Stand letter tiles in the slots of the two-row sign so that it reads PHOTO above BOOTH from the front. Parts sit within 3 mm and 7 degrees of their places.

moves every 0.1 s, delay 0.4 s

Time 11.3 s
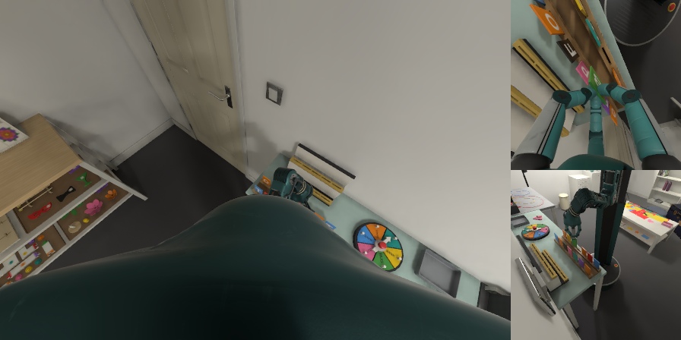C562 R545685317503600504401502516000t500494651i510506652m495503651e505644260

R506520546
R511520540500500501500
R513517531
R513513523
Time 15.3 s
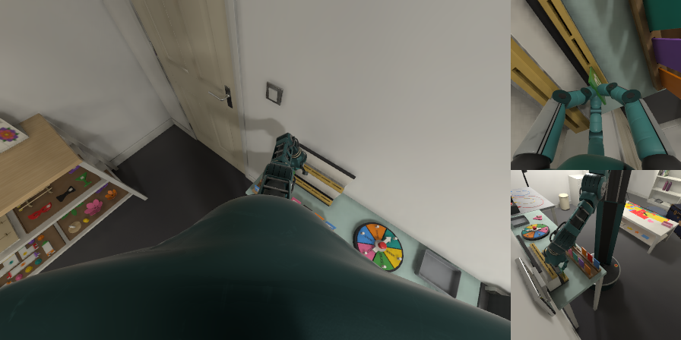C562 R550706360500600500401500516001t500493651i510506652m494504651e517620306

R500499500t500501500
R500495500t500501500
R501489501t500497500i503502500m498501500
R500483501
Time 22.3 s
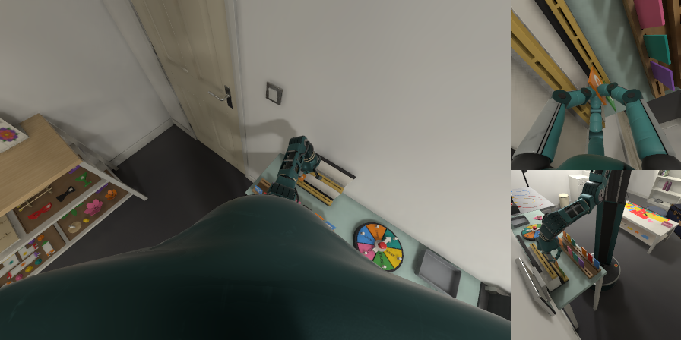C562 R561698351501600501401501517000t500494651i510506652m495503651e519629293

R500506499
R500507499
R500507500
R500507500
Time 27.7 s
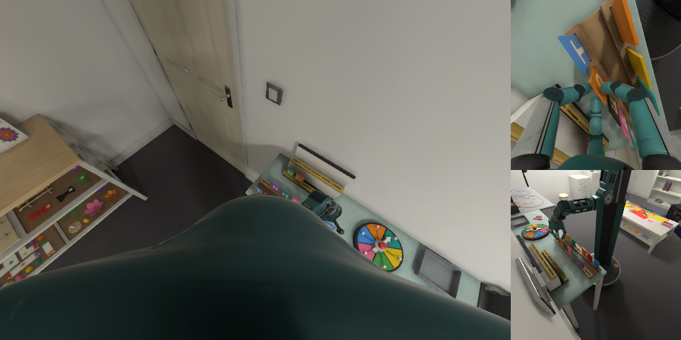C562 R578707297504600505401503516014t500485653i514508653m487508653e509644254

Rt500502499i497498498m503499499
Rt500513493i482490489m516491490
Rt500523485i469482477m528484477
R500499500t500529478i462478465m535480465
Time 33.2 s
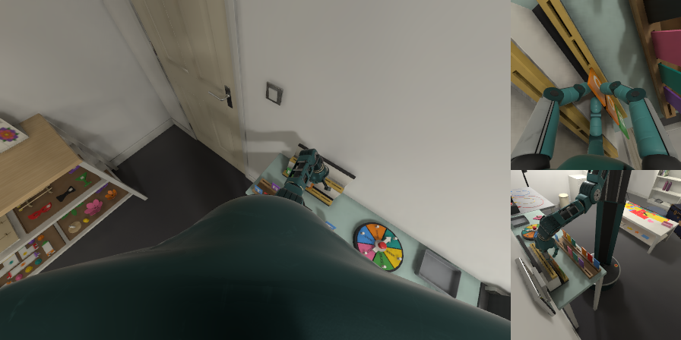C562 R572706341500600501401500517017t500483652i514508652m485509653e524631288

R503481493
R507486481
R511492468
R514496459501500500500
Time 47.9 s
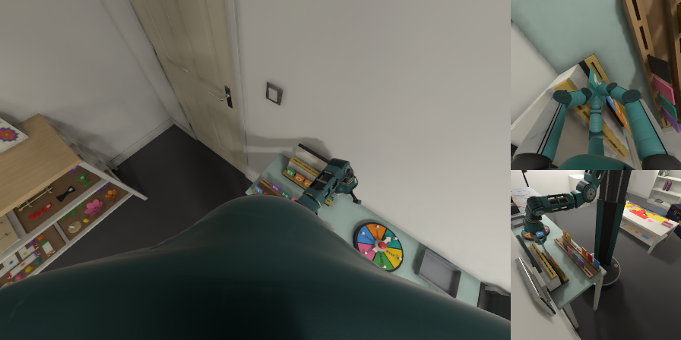C562 R595697323501600501401500516000t500494651i510506652m495503651e531633278

R499513501499500501500
R499513501
R500509501
R500507500
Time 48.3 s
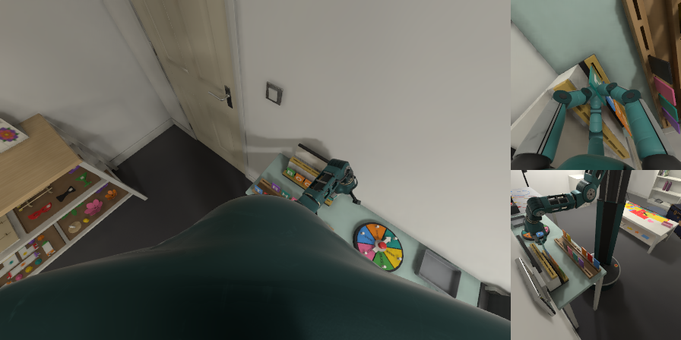C562 R595697323501600501401500516000t500494651i510506652m495503651e531633278

R500506500
R500507499
R500507500
R500507500
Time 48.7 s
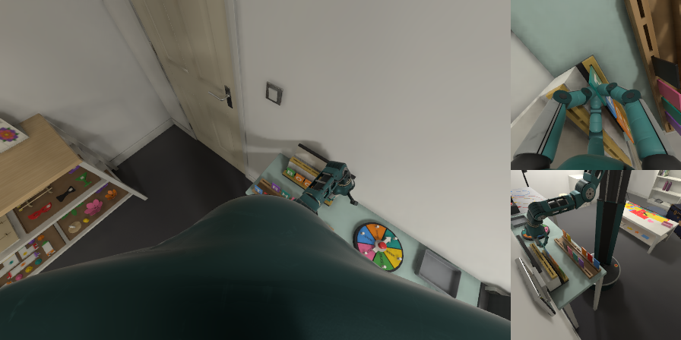C562 R595702323500600500401500516000t500494651i510506652m495503651e532632279

R500505500
R500503500
hold
hold
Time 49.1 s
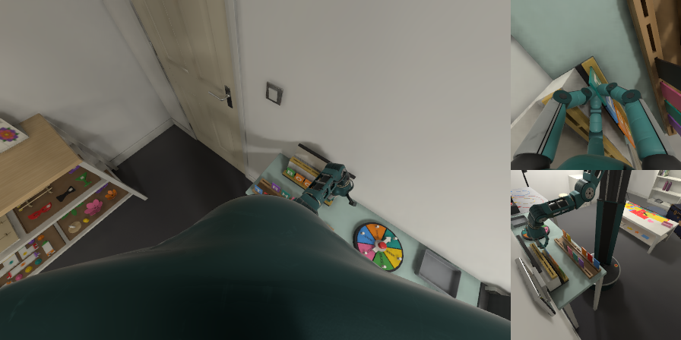C562 R595706323500600500401500516000t500494651i510506652m495503651e533631280

Rm532481469
Rt500520486i471483477m525486479
Rt500503496i489493492m507496494
Rt500491501i502501499m494504501
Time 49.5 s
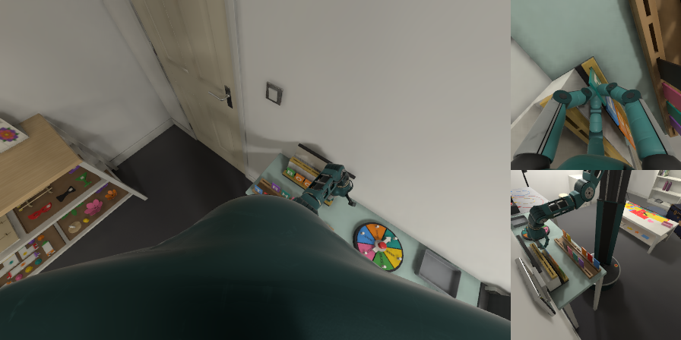C562 R595706323500600500401500516000t500494651i510506652m495503651e533631281

Rt500491502i504502500m492505502
Rt500491502i504502500m491505502
Rm493504502
Rt500499500i501501500m498501500
R500499500
R501493500
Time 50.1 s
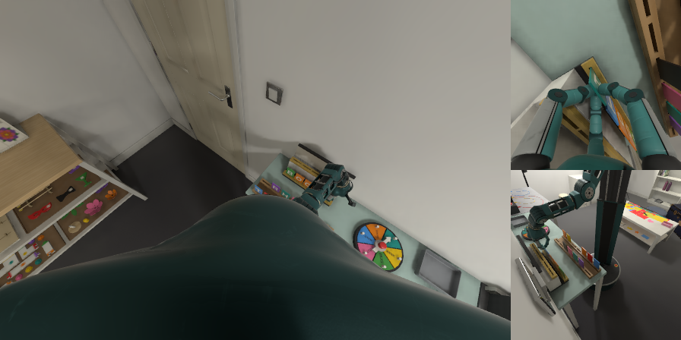C562 R595706323500600500401500516011t500486652i512507652m489506652e533631280

R500487501t500497500i502501500m498501500
R499482501t500496500i503502500
R494480500
R481483498
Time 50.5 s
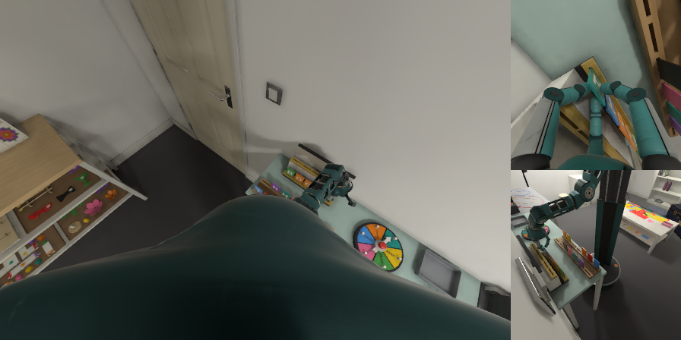C562 R595706323500600500401500516017t500484653i514508652m485509652e533631280

R466490495501500499500
R453496493502500498500
R446499492502500498500
R444501492502500499500
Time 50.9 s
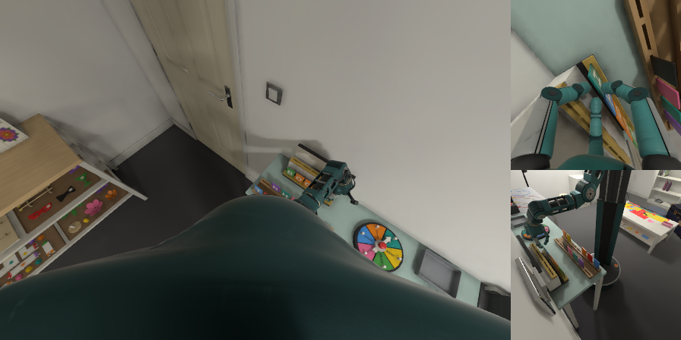C562 R594700323500600500401500516022t500480653i517510652m484509652e531633279

R446502492502500499500
R455502493
R464502495501500500500
R476502497
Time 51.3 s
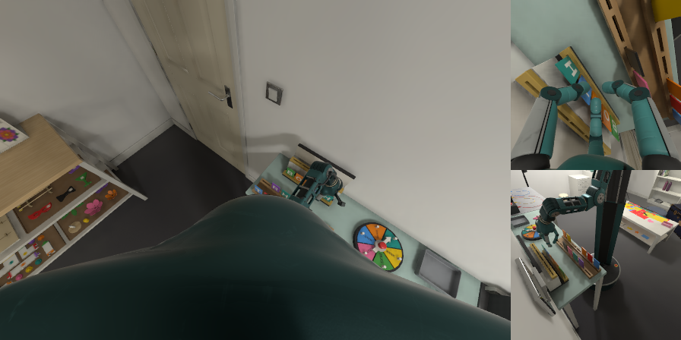C562 R574697321503600503401502516023t500480653i517510652m483510652e514642267

R485502498
R493502499
R498504500
R500504500
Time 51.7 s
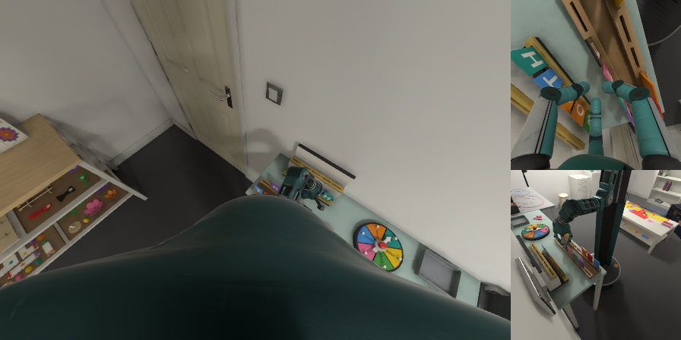C562 R556697318504600505401504516023t500480653i517510652m483510652e506644259

hold
hold
R500504500
R500509500
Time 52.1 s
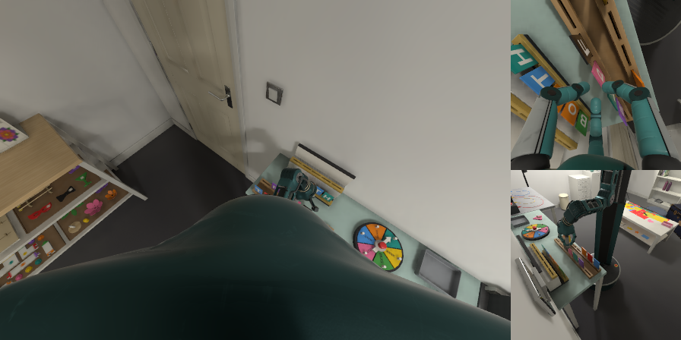C562 R553698318504600505401503516023t500480653i517510652m483510652e506644258

R500515499
R500519499
R500517499
R500511500
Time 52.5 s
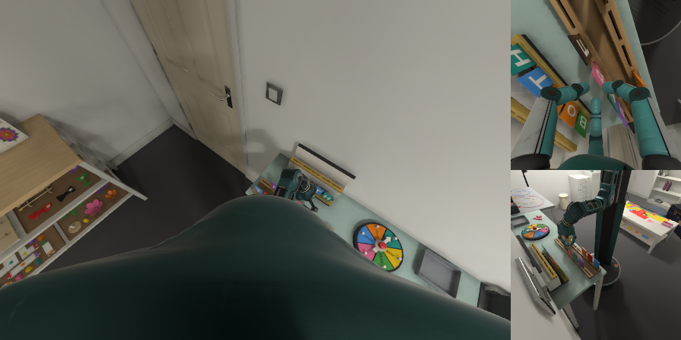C562 R553700318504600505401503516023t500480653i517510652m483510652e506644258

R500505500
hold
hold
Rt500503500i498499500m502499500
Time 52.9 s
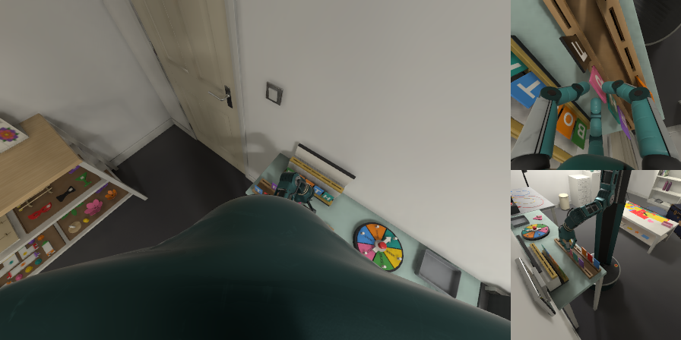C562 R553707317504600505401503516023t500480653i517510652m483510652e506644258

Rt500505500i496498500m504498500
Rt500505500m504498500
Rt500505500i496498500m505497500
Rt500505500i496498500m505497500
Rt500505500i496498500m505497500
Rt500505500i496498500m505497500
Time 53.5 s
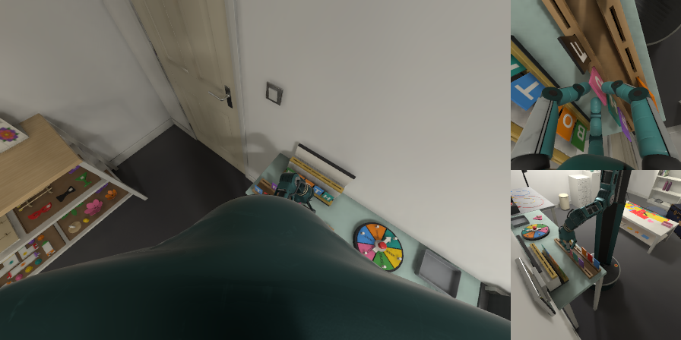C562 R553707317504600505401503516019t500482653i516509652m485509653e506644258

Rt500506500i499500500m505497500
R500499500t500506499m501500499
R500495500t500511493i485491491m514492490
R500488500t500521485i471483478m527484477
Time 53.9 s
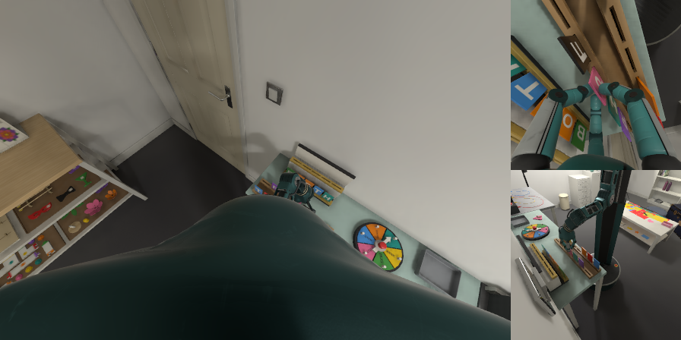C562 R553707317504600505401503516008t500489653i512507653m490506653e506644258

R500477500t500528478i463478466m535480466
R500468500i464479467
R499464501
R500462503i465480468
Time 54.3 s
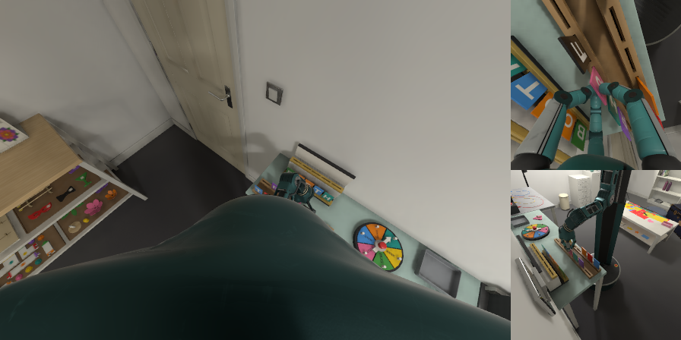C562 R553707317504600505401503516002t500493653i512507653m493504652e506644258

R500461509499500501500
R500463517498500501500
R499471530
R499478543499500501500
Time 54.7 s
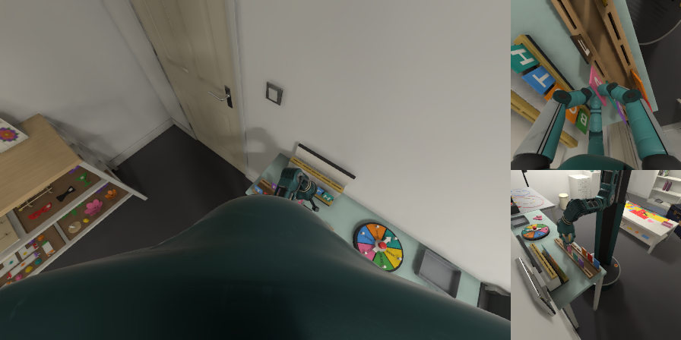C562 R553695318504600505401503516000t500494651i510506652m495503651e506644258

R498485550499500501500
R498490553499500501500
R499493554499500501500
R501494553499500501500
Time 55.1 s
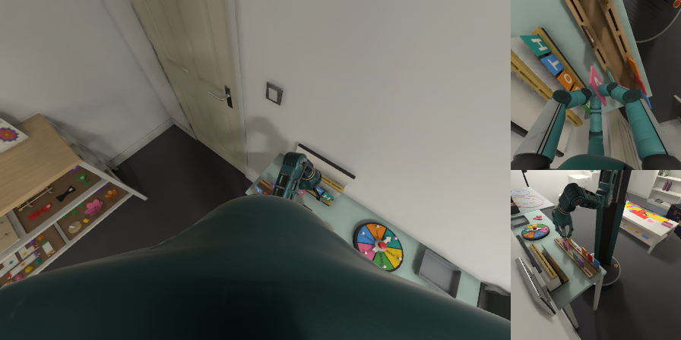C562 R553680325503600504401503516000t500494651i510506652m495503651e509642267

R505496549
R508498544500500501500
R510500534
R511501525
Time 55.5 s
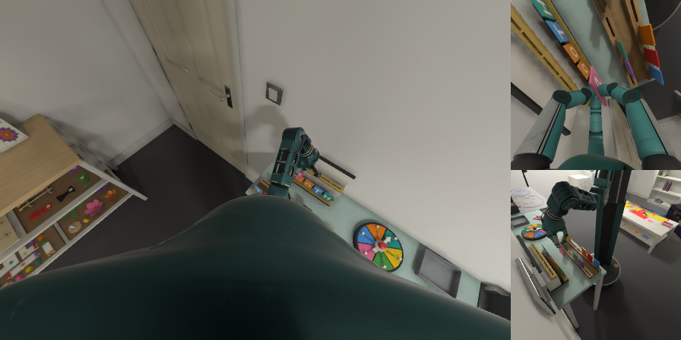C562 R552675346502600502401502516000t500494651i510506652m495503651e514634287

R509502516
R506501509
R503502503
R501504500
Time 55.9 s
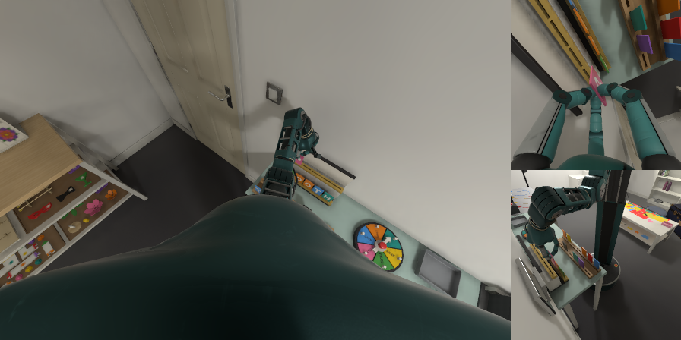C562 R555674365500600500401500516000t500494651i510506652m495503651e518620304

R500504500
hold
R500501501
hold
